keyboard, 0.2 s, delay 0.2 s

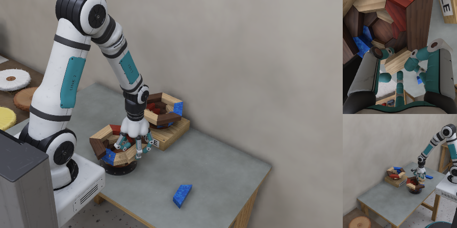R -61 932 1082, 0 100 1, 82 0 -57, 60, tips 0 -36 151, 26 -8 108, 23 31 149, -23 32 149, -25 -9 108. Base. Camera 1048, 5 58 82, 100 -8 0

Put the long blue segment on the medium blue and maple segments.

> r12 x2
